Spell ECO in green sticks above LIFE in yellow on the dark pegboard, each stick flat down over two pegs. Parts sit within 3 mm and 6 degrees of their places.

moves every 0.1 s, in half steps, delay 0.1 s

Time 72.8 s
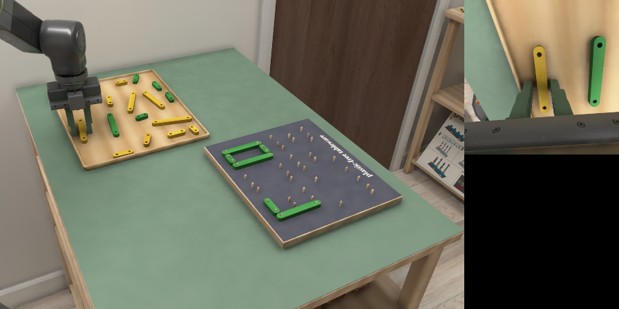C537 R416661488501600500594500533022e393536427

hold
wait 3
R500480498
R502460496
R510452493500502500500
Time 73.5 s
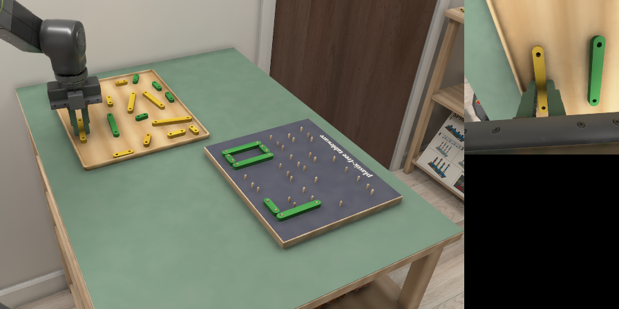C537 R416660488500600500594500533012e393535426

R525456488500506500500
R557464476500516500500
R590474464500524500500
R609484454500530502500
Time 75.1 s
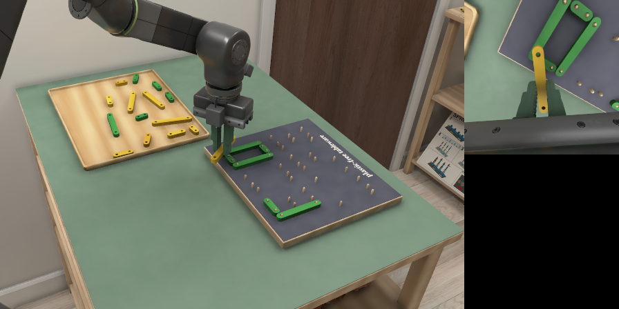C537 R502649453500600500589500454012e439538409

R619498452500534498500
R619498452500532498500
R619500452500532498500
R617500452500534498500
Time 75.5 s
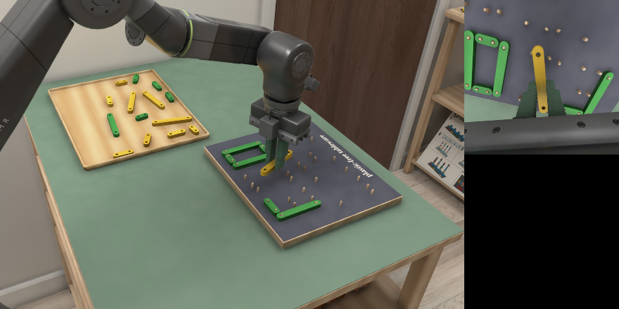C537 R529649443500600500574500432012e455549405

R615500452500534500500
R609504454500530500500
R595508459500526498500
R562512474502518498500
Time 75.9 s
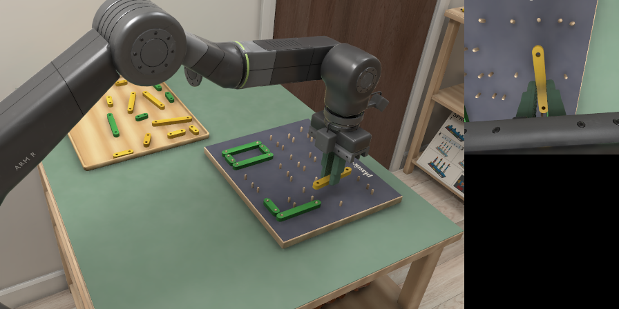C537 R555649432499600500555500416012e471567401

R531512488502510498500
R510506495
hold
hold
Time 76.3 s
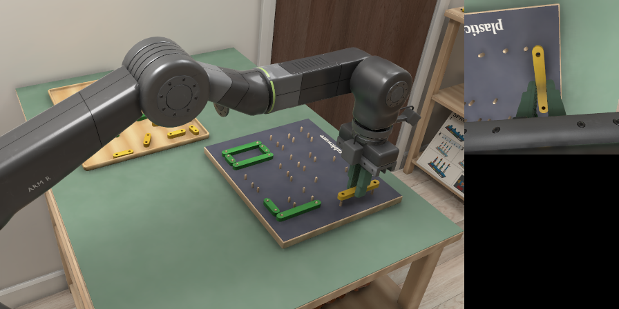C537 R564652428500600500546500411012e477579400

hold
hold
hold
R496498500
R494498502
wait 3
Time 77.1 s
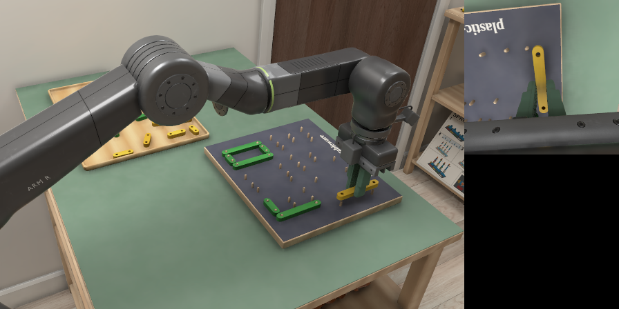C537 R564652429500600500547500412012e476579400

R500504498
R500510498
R498514500
R498514500
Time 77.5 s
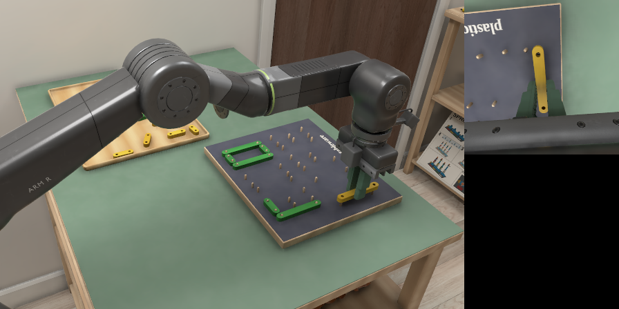C537 R564654429500600500547500412012e477580400

R498514498
R496514498
hold
R498500500
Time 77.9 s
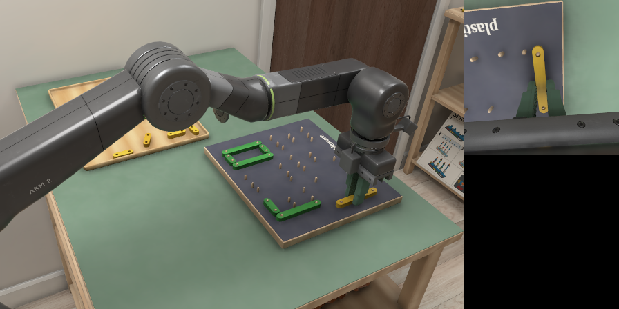C537 R564658429500600500547500412012e477581400

hold
hold
R496498500500500500511
hold
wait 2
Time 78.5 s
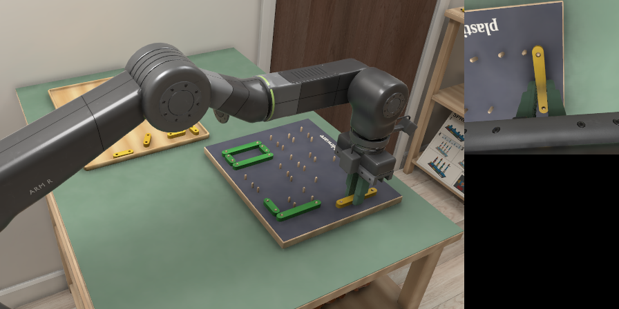C537 R564658429500600500547500412012e477581400

hold
R498498498
R498494498
R498478498
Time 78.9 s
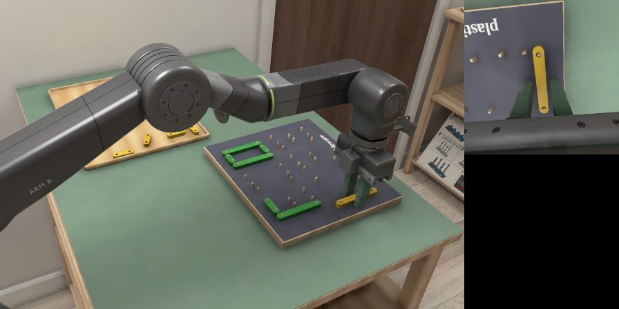C537 R564658429500600500547500412023e477582400

R496464500
R488464505
R477474514
R448482532500498500500
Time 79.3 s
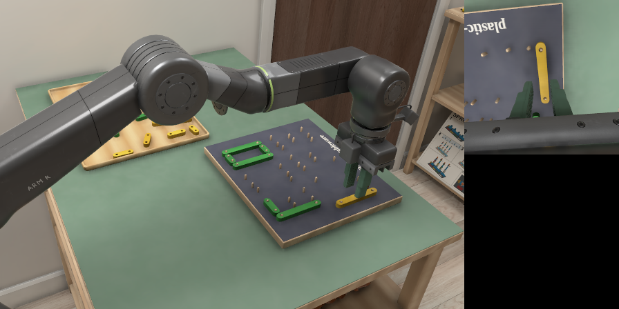C537 R563652430500600500547500412023e476579400

R421486549500496498500
R404488561500496498500
R396494567500496500500
R392498569
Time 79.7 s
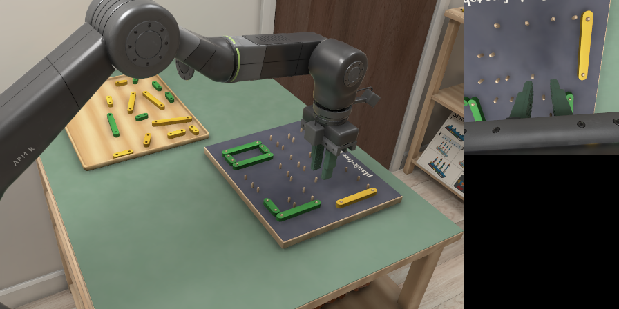C537 R546649441501600500549500413023e466563404

R392498569500496500500
R394496567500496500500
R394498567500496502500
R392498569500496502500
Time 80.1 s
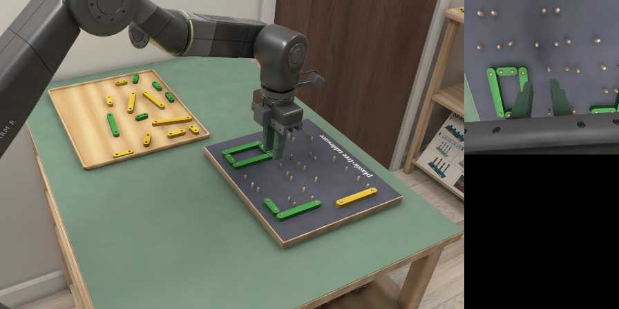C537 R522649457501600500551500414023e452552411

R392498569500496500500
R394498569500496500500
R394498569500496500500
R394498569500496500500
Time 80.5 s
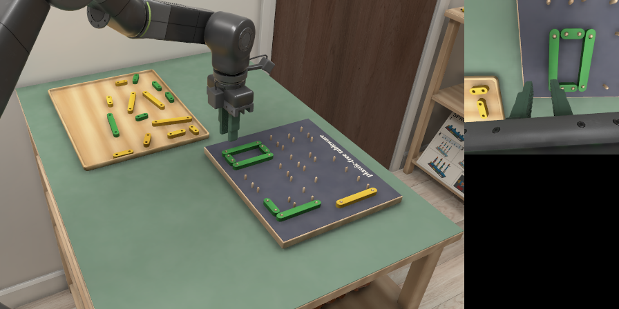C537 R499649472500600500554499416023e439546418

R394498567502496502500
R394498567502496502500
R394498567500496500500
R394500569500496500500
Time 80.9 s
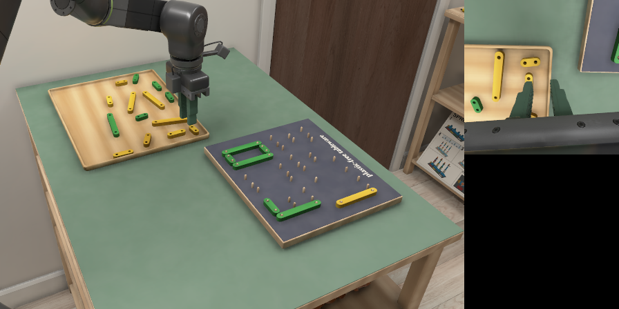C537 R476649488500600500557500418023e426544424

R396502569500496500500
R404506563500496500500
R415510554502496502500
R444516536
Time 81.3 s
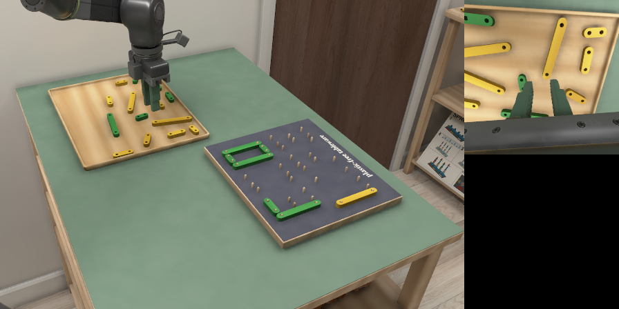C537 R454651503501600499559499419023e414546432

R471518516500498500500
R488510505
hold
hold
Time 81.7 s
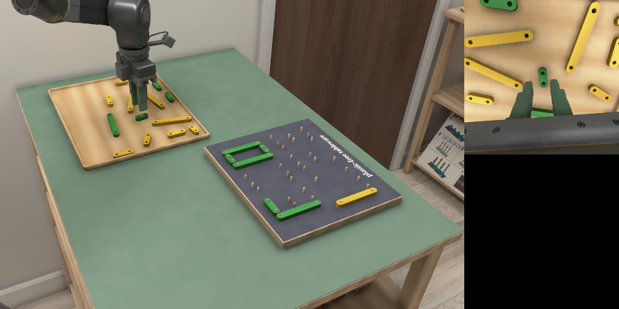C537 R447654507501600500560499420023e410549435

hold
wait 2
R504500496
hold
R502498496
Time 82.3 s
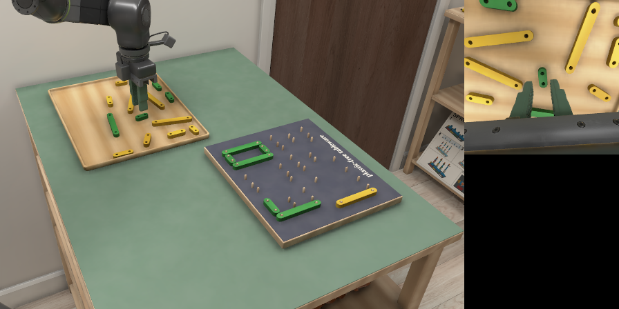C537 R448654506500600500560500420023e410549435

hold
R500498498
R500500498
R500514498
R500530498
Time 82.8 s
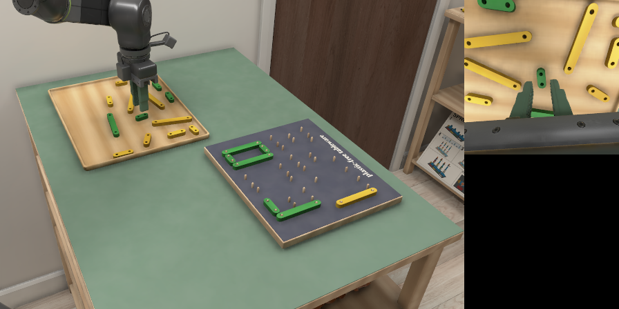C537 R448654506500600500560500420023e410549435

R500534500
R500528498
R500516498
hold
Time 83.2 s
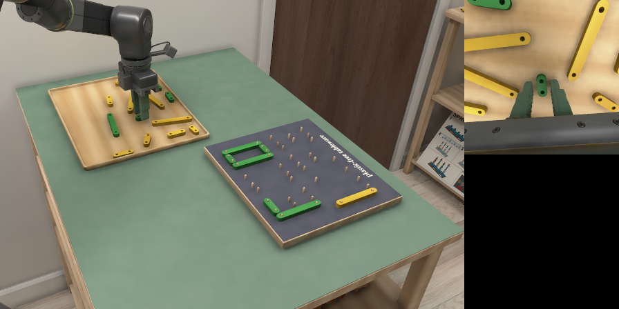C537 R448661506500600500560500420023e411552437

hold
R500496498500500500476
R500498498
hold
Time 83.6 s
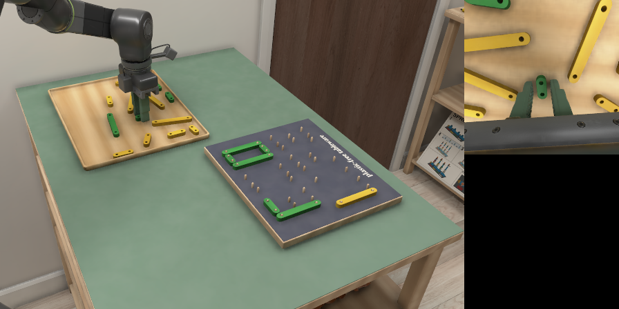C537 R448661506500600500560499420023e411553437

hold
hold
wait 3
R500478498
R502458496
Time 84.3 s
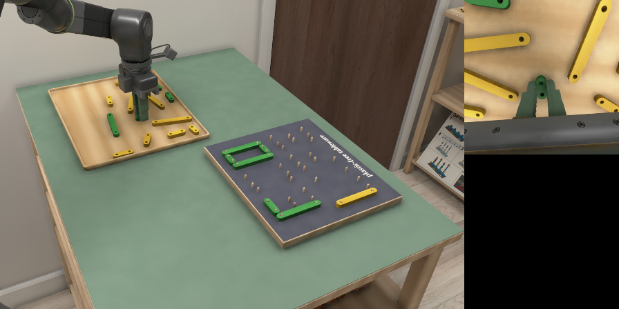C537 R448661506500600499560499420013e411553437

R507452489502496500500
R519458479500492500500
R543466455500480500500
R570474433500466500500
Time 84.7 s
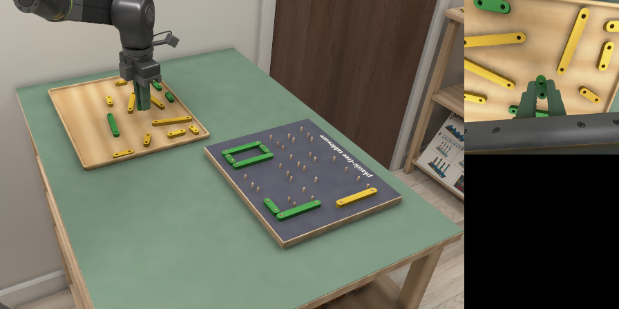C537 R451652503501600500564500423013e411547433

R586482416500460500500
R592492410498456500500
R594498407498454500500
R596498407500454500500
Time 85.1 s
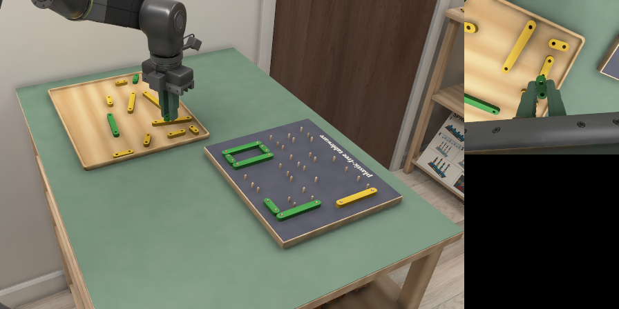C537 R471649485500600500585500447013e420541424

R596498407500454500500
R594498405500454498500
R594498407500454498500
R594498407500454500500
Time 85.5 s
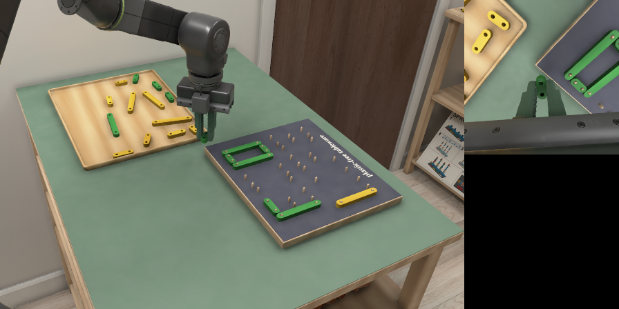C537 R492649465500600500598500479013e432538415

R594500407498454500500
R594500407498454498500
R592498410500454498500
R590500410500454500500
